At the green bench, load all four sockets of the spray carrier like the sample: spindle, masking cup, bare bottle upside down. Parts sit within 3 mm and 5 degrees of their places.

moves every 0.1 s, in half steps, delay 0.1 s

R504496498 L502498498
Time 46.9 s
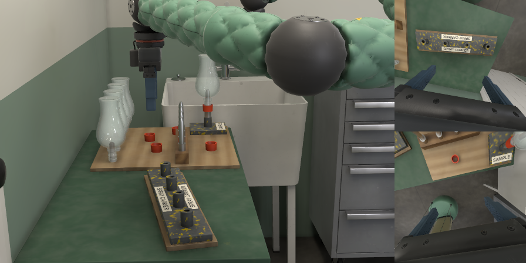C516 R538572675500600500495500600110e631481753 L469572557500600500505500400110e538529451

L502498498 B500498500
B502493500
R502498500 B503486500
B505478500
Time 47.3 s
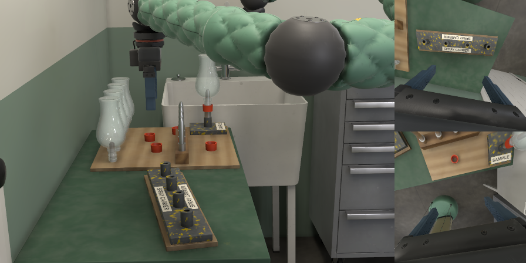C516 R537572677500600500495500600110e630481756 L468572560500600500505500400110e537529455

B506471500
B507465500
B508460500
B510454500
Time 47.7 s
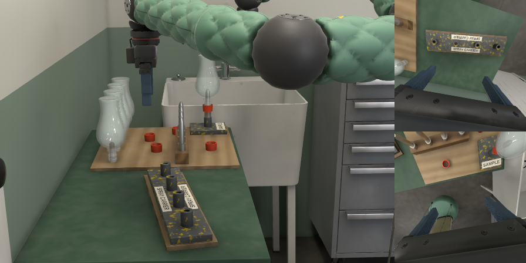C516 R533572692500600500495500600110e627482771 L465572575500600500505500400110e533529469

B511451500
B511450500
B511447500
B511448500
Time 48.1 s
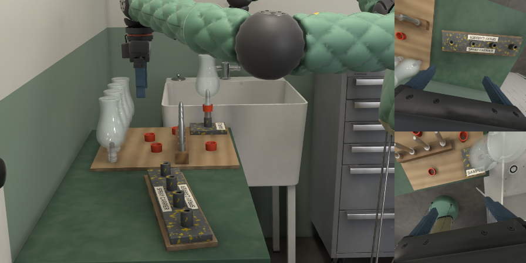C516 R527573713500600499495501600110e620481792 L459572596500600500505500400110e528529490

B511448500
B511450500
B510453500
B509457500
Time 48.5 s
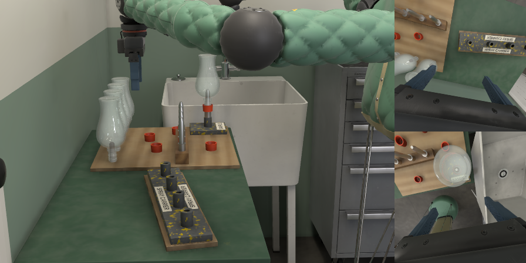C516 R522573735500600499495501600110e615481813 L453572618500600500505500400110e522529511

B508461500
B507468500
R504494496 B506472500
B504480500
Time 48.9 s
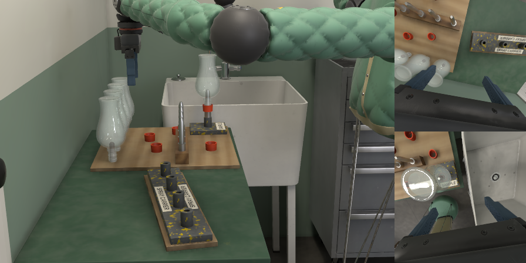C516 R518572749500600499495501600110e611481828 L449572632500600500505500400110e518529526

B503487500
hold
hold
hold
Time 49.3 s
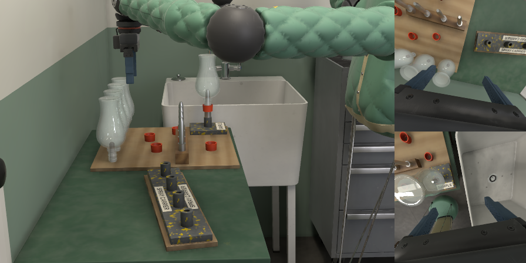C516 R517572753500600500495500600110e610481831 L448572635500600500505500400110e517529529

hold
hold
L512498504
L526502506500500500486
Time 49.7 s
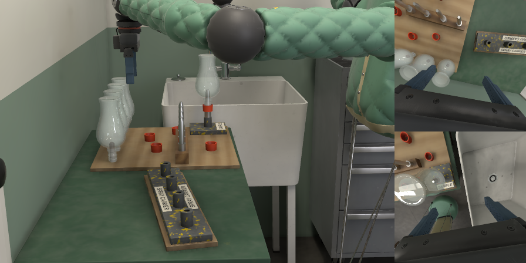C516 R517572753500600500495501600110e610481832 L449572636500600500505500400110e517529529

L548518510
L566536516500500500460
L576550520500500500460
L578556522500502500460
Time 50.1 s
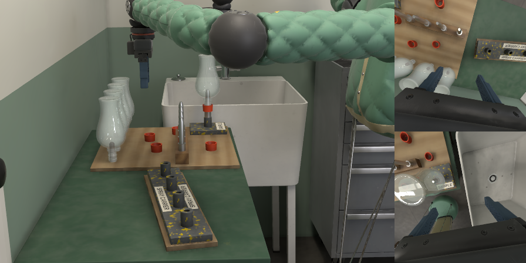C516 R517572752500600500495500600110e610481831 L462579639500600500505500400059e518533527

L578562522
L574562522
L566560518
L556554514
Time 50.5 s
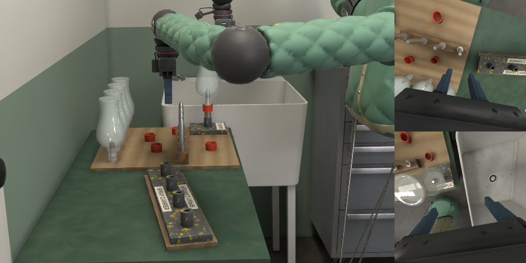C516 R517572753500600500495500600110e610481831 L477593644500600499504499400038e519541525

L540542510
L524528506
L512512502
L504502498
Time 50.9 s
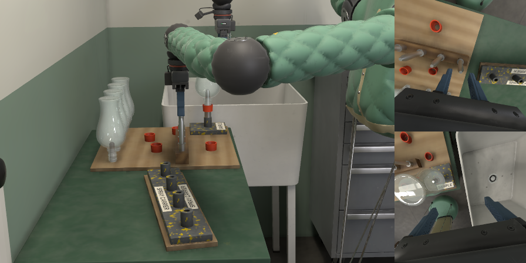C516 R517572753500600500495500600110e610481831 L483600646500600500504499400038e519545526

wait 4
L502496498
L504494498
hold
hold
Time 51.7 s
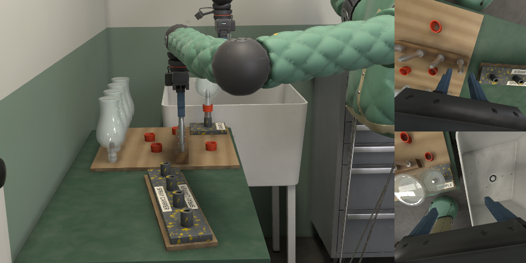C516 R517572753500600500495500600110e610481831 L483600646500600500504500400038e519545525

hold
L500516496
L500534496500500500493
L500548496
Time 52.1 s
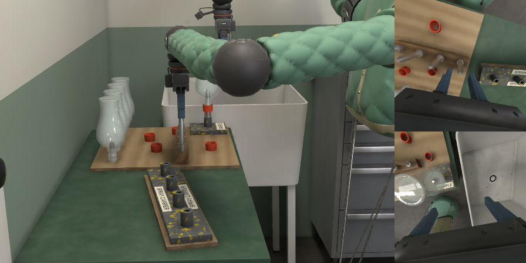C516 R517572753500600500495500600110e610481831 L482604646500600500504499400038e520547525

L500550498500500500490
L502538498e498518508
R504496498 L504520498
L502506498
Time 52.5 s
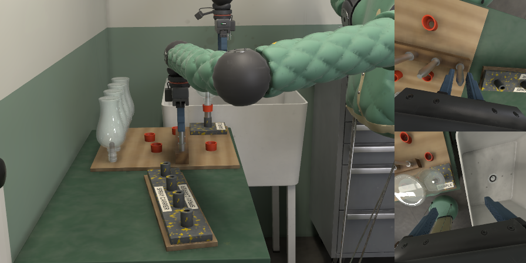C516 R517572753500600500495500600110e610481831 L482613646501600499504499400028e520550526

hold
hold
L502496498502500500472
hold
hold
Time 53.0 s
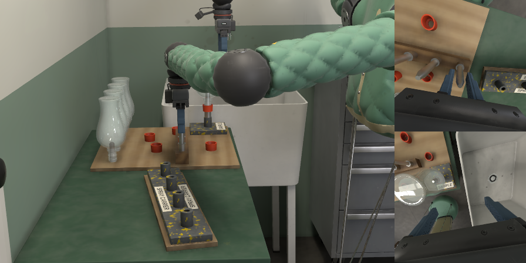C516 R517572752500600500495500600110e610481831 L482613646501600500504500400020e520551525

hold
L502494500
L502476500
L502454498
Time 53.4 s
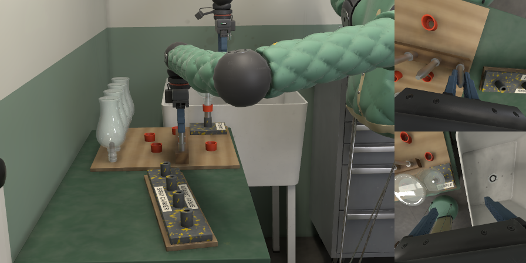C516 R517572752500600500495500600110e610481831 L482611646501600500504500400015e520550525

L502438496
L504432492
L504438476
L504448452
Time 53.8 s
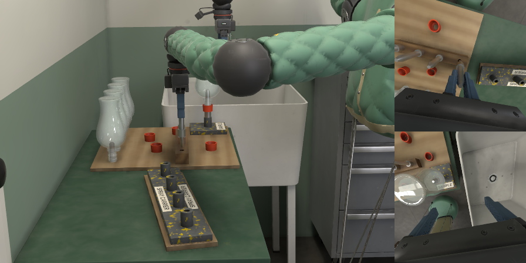C516 R517572753500600500495500600110e610481831 L483599644500600500504500400015e521544523

L504460424
L504466404
L506474392
L508480392e554486424
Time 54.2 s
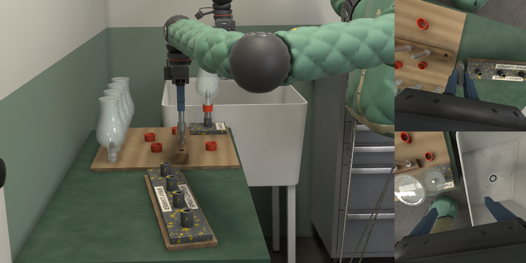C516 R517572752500600500495500600110e610481831 L483592625500600501504501400015e530540507

L506484390498500500500
L506488392
L506490394
L506494390
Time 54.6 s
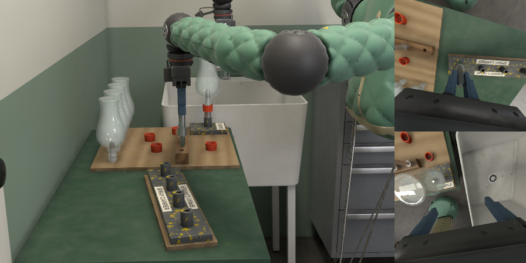C516 R517572753500600499495501600110e610482832 L485590602500600500504500400015e545538491

L506494388
L506496390e570496440
L506498394e568494446
Re482488494 L506500394e568500452
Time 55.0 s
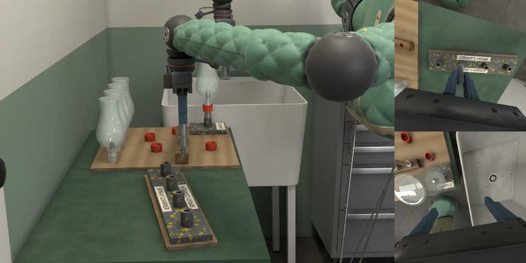C516 R517572752500600500495500600110e610482832 L486590578500600500504500400015e562537477

L506502392e568502454
Re482486494 L506502390e568500458
L506506390e566504462
Re484486494 L506506390e564500466
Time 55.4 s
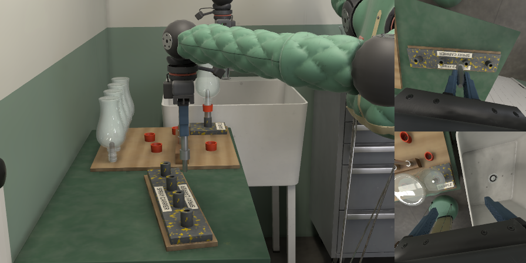C516 R517572752500600500495500600110e610482832 L487591555500600500504500400015e578537467

L506514392e562508470
L504510398e554502476
L506518414e546504480
L506516432
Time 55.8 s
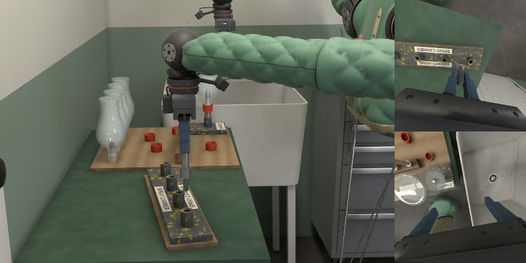C516 R517572752500600500495500600110e610481832 L488595533500600500504500400015e592538461

L504516454
L502514472
L502508492
hold
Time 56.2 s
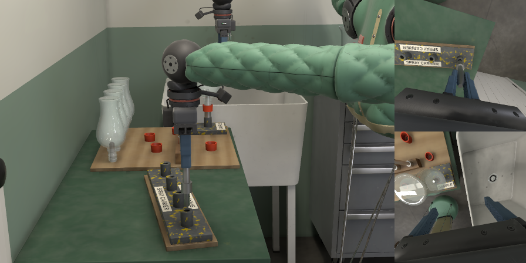C516 R517572752500600500495500600110e610481831 L489599526501600500504500400015e596539460

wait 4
L502496502
hold
L502494502
L502494502
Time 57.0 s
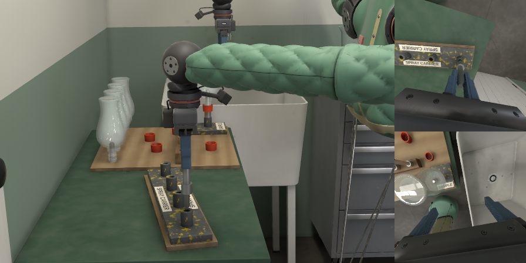C516 R517572752500600500495500600110e610481831 L489599526500600500504500400015e596539460

hold
L502498502
L502506502
L500516502
L500530500
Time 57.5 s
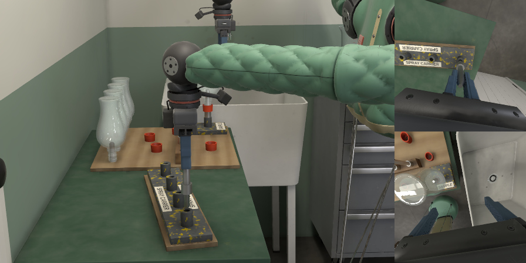C516 R517572752500600500495500600110e610481831 L489600527500600500504500400015e596539460

L502536500
L502534502
L502526500
L502512500
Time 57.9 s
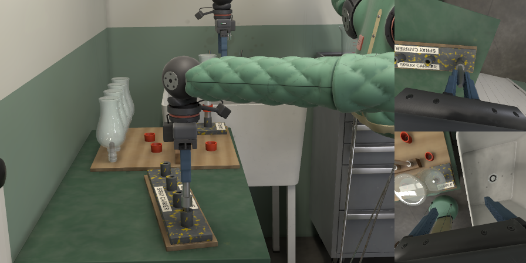C516 R517572752500600500495500600110e610481831 L488608527501600500504500400015e595542460

hold
hold
L502498502500500500511
hold
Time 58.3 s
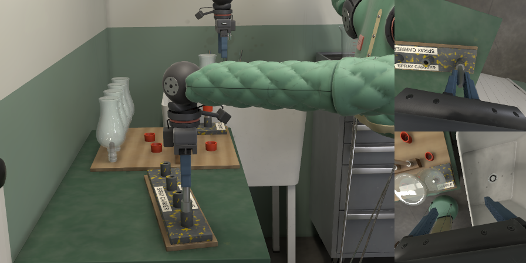C516 R517572752500600500495500600110e610481831 L489609527500600500504500400015e595542460

hold
hold
L504486500500500500512
L504464500
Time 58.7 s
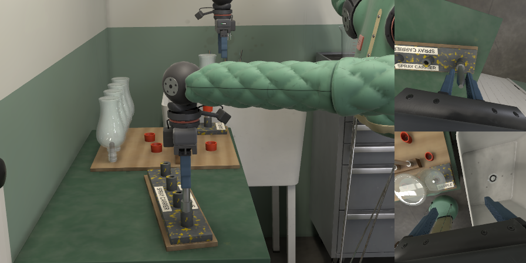C516 R517572752500600500495500600110e610481831 L489609527500600500504500400036e595542460

L502446500
L500442504
L500446520e480482506
L500452546
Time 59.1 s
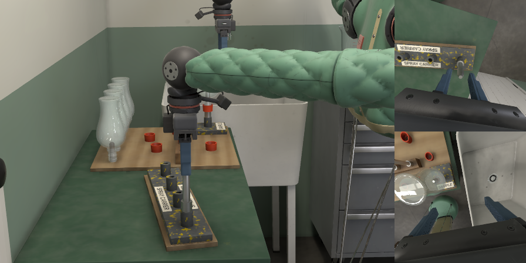C516 R517572752500600500495500600110e610481831 L489599527500600500504500400038e595539460

L498458574
L498470592
L498478604
L500484612
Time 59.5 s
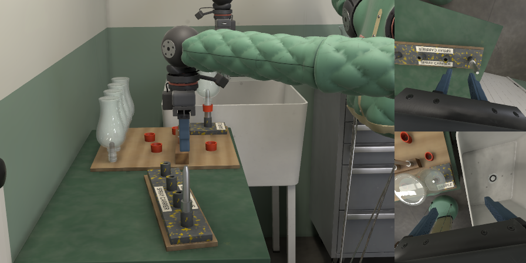C516 R517572752500600500495500600110e610481831 L488591544500600500504499400038e583538465

L498488608e420502542
L498492608e418496546
L498494612
L498496612
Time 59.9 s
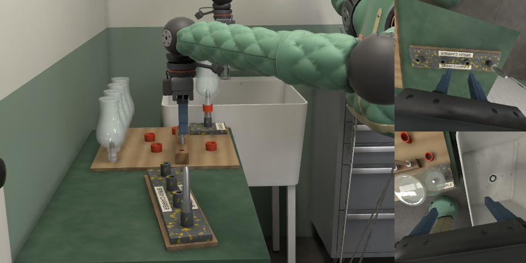C516 R517572752500600500495500600110e610482831 L486590568500600499504499400038e566537474

L498494610
L500500608
L498502608e422504566
L498502608
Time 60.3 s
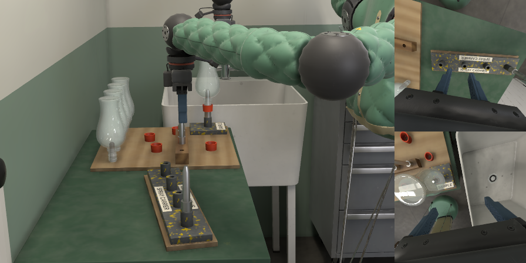C516 R517572752500600500495500600110e610481831 L485589593501600499504499400038e549538487

L498502606
L498506608
L498504612
L498508608e434506586
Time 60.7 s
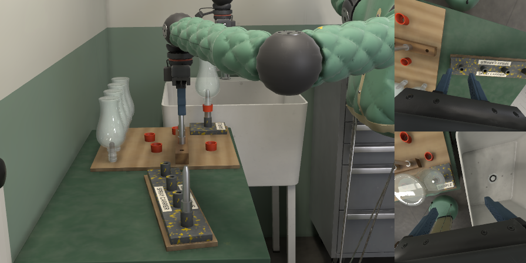C516 R517572753500600500495500600110e610481831 L484591617501600499504499400038e533540504

L500510606
L500510606
L498510604
L498514606
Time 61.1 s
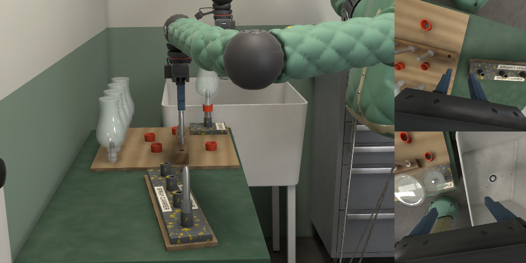C516 R517572753500600500495500600110e610481831 L483593640501600499504499400038e520541523

L498518596
L500520578
L500518558
L502516534
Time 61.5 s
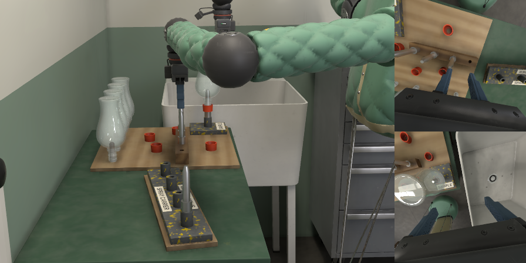C516 R517572753500600500495500600110e610481831 L482598660501600499504499400038e513544539

L502512516
hold
hold
hold
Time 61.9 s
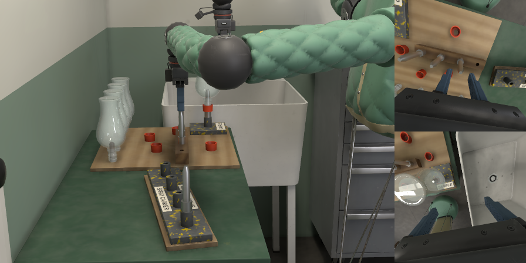C516 R517572752500600500495500600110e610481831 L482600664501600499504499400038e512545541

L502498498
hold
L502498496
L502498494
hold
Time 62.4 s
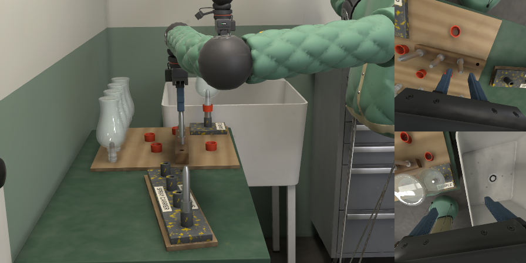C516 R517572753500600500495500600110e610481831 L482601663500600500504499400038e513545541

hold
hold
L502514500
L502534500500500500492
